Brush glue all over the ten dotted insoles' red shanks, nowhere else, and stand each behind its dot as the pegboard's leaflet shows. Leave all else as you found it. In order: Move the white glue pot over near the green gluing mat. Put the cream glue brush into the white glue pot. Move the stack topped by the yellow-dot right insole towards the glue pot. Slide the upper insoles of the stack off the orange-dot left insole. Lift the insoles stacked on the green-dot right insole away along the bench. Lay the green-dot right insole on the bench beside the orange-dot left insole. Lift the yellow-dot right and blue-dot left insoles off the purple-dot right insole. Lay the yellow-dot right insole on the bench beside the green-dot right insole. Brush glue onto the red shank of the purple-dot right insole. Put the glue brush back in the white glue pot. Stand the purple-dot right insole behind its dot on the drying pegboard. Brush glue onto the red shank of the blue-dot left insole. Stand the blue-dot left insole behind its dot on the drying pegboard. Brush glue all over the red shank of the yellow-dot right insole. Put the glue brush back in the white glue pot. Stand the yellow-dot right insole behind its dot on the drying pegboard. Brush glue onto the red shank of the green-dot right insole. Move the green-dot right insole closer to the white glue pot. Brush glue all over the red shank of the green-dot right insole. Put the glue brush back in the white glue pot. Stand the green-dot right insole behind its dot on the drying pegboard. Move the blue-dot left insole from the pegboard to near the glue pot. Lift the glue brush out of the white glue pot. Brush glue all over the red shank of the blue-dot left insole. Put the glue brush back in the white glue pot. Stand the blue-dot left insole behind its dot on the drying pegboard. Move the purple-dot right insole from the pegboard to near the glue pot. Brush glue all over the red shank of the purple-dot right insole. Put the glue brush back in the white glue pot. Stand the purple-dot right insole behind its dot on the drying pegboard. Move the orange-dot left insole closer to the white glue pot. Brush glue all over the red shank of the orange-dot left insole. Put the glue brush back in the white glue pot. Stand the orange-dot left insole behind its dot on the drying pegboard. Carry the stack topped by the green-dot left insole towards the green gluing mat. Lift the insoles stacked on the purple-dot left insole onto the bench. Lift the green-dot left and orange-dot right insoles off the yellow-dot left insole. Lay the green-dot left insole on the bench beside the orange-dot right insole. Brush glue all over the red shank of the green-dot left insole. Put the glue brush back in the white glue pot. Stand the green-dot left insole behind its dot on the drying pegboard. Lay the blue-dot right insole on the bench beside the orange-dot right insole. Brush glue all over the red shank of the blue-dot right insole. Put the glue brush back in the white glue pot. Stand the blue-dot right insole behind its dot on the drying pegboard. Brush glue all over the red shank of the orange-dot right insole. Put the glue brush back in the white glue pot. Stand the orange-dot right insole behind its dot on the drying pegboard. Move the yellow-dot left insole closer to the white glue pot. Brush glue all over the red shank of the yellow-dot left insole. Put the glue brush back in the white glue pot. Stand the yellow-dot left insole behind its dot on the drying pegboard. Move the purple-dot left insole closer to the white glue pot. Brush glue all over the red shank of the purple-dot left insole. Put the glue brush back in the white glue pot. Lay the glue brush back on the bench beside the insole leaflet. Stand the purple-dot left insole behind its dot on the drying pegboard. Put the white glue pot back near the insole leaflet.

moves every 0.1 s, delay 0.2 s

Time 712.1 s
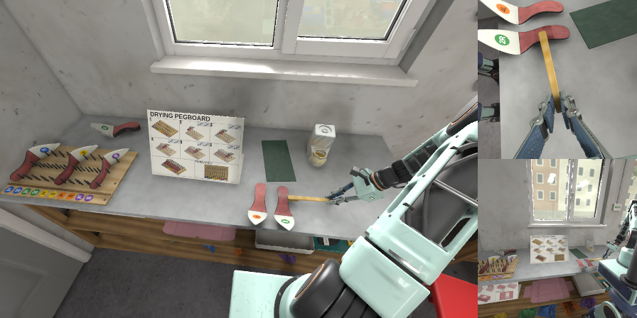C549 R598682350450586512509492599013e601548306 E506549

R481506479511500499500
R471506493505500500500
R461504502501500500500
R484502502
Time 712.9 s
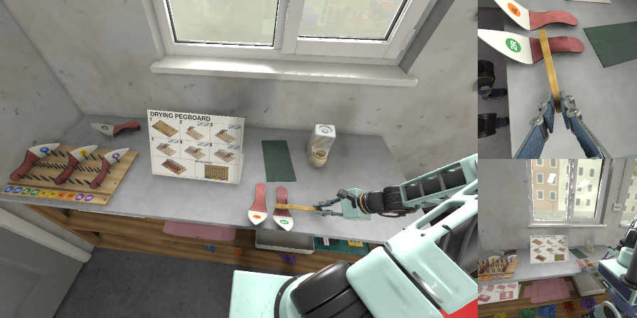C549 R586684340453583531508469595013e609543289 E506549

R528500496
R499498500
R466497505500500499500
R451499507
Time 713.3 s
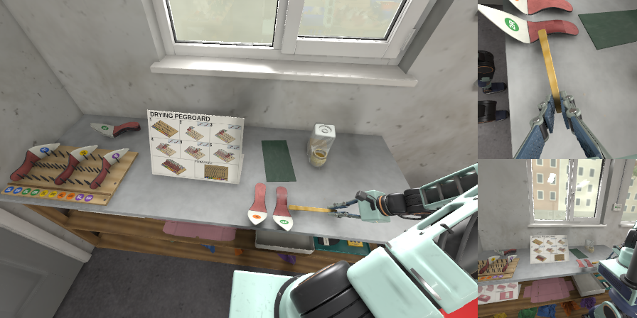C549 R599684339453583531508469595013e611545288 E506549

R456502505500500499500e498497499
R487502501
R519500497500501500500
R531500496
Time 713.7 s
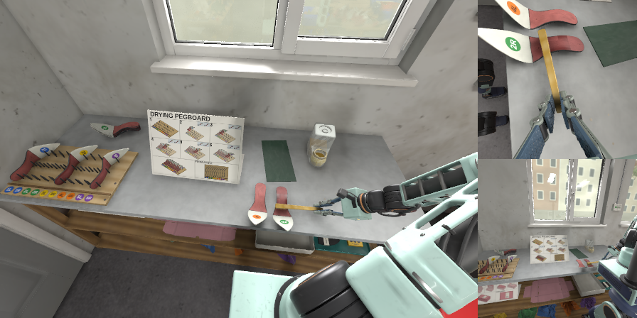C549 R585684340455584531508469595013e609542289 E506549

R530501496
R532500496
R528500497500500499500
R499498500
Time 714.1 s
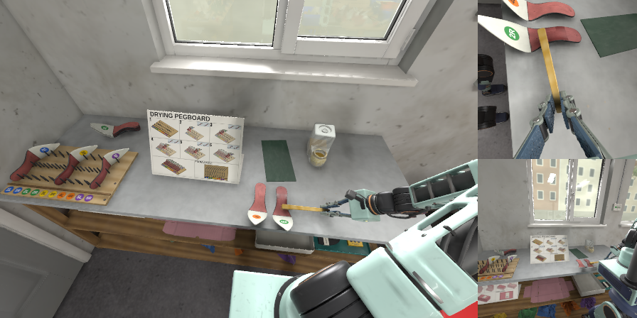C549 R593684339455584531509469595013e610544288 E506549

R467497504
R451499506
R456502505
R487502501500500500500
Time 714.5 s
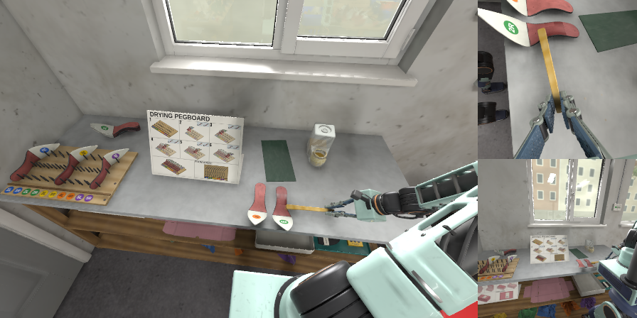C549 R592683339456584531508469595013e609543288 E506549

R519500498
R531500496500500500500
R530501496
R531500496
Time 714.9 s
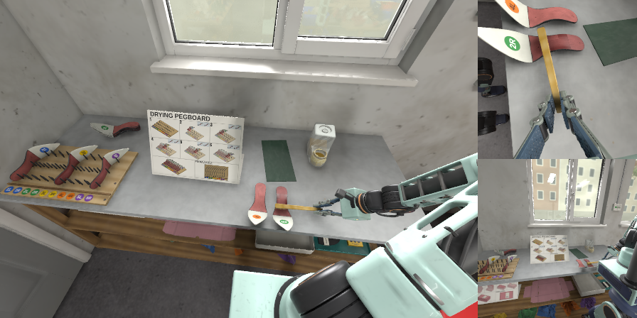C549 R584684340457585531508469595013e609542288 E506549

R528500497
R500498500
R467496504
R451498506500500498500
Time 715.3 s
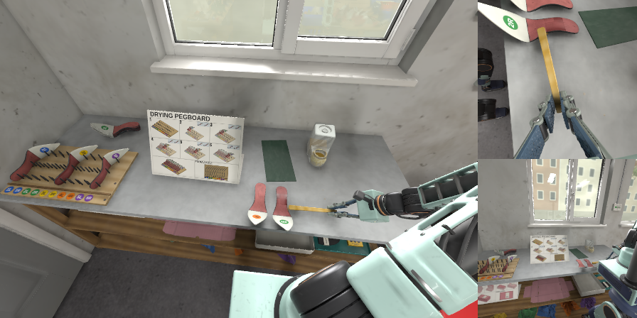C549 R599684339457585531508469595013e610544288 E506549

R455502505
R487503501
R519501498500501500500
R532500496
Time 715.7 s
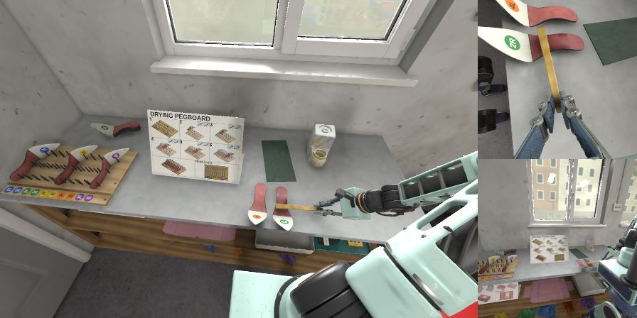C549 R583684340459586531508469595013e608541288 E506549

R530500496
R531501496
R528500496
R501496500499500499500
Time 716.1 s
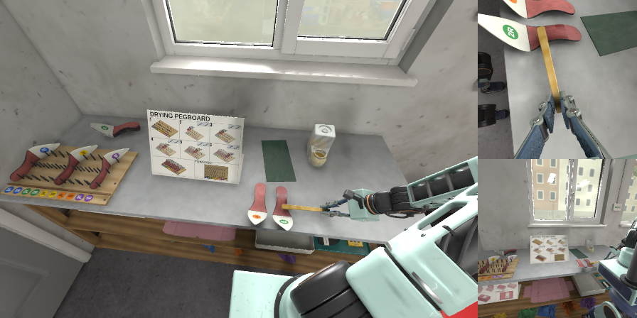C549 R593684339459585531509469595013e609542288 E506549

R473491508496500500500
R474489523488500501500e471489534
R489489537480500502500e462500554
R496493545475499503500e459515565
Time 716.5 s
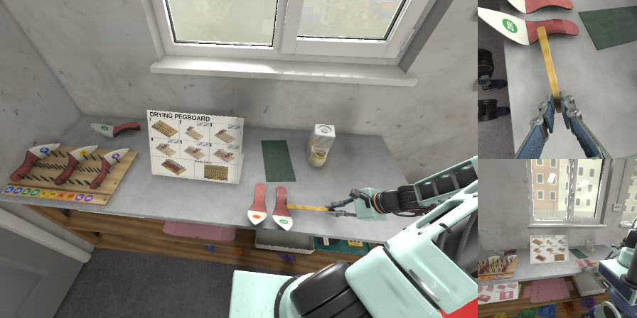C549 R596683339459586530509470595013e606540290 E506549

R494496546475499503500e464528561
R495498530484500501500e477523538
R498499511
hold
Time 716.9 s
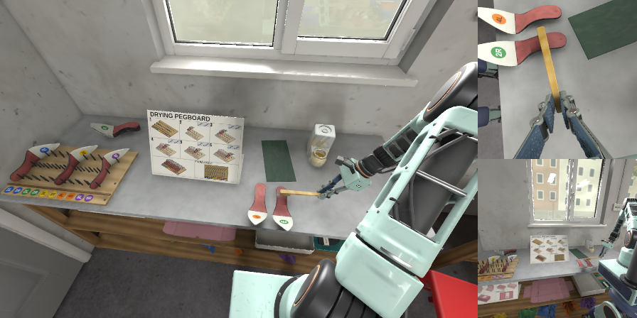C549 R590679357455589499508505600013e590546314 E506549

hold
R500491500
R500480502500500499500
R498470513501499495500
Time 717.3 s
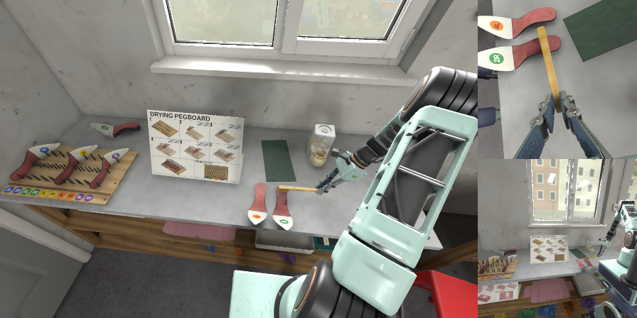C549 R589678360456589495508510599013e587548318 E506549

R496463527502497490500
R494460535502496487500
R494461535502496487500e467479504
R495460536502496487500e469482504
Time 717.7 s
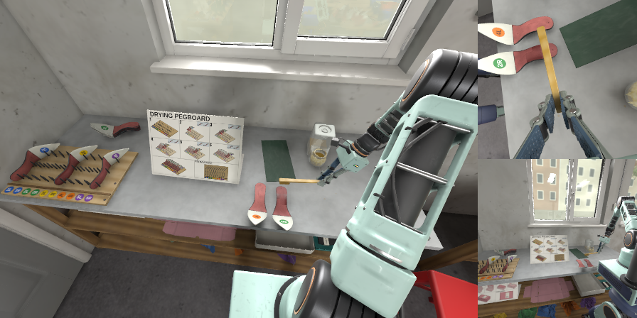C549 R588666366463593496507507600013e580539316 E506549

R495460535502496487500
R494461535502496487500
R495460535502496487500
R495460535501496487500
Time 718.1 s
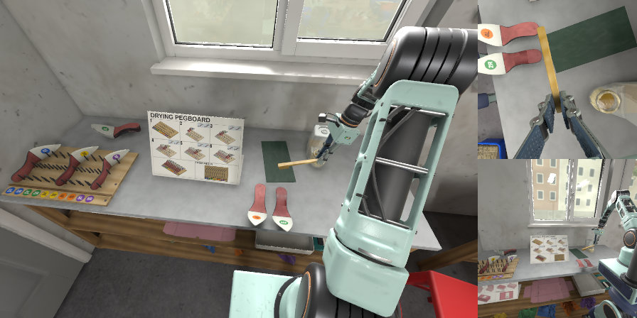C549 R586650382482598498502503600013e566533317 E506549

R495462533501496487500
R496471526501497490500
R498481518501498494500
R500491509500499497500
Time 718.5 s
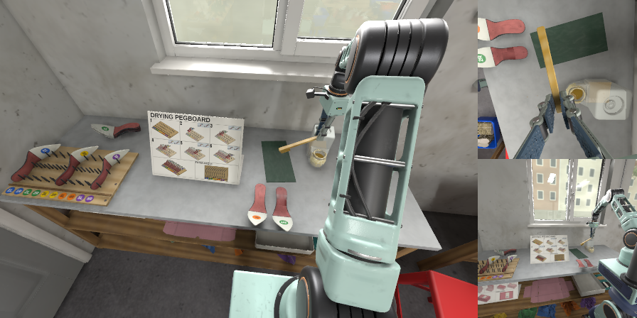C549 R583633397502600499496501600013e555533319 E506549

hold
hold
hold
B500499500
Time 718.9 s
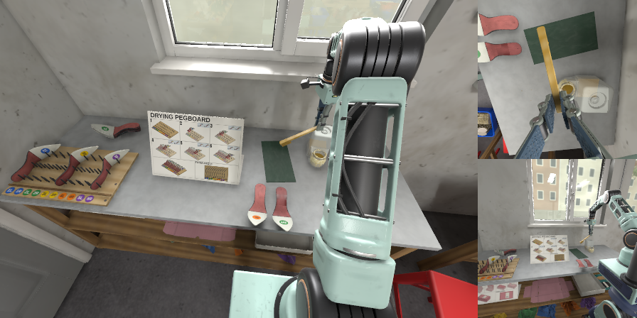C549 R583627402508600500494501600013e552534321 E506549

B500496500
B500491500
B499484500
B499477500
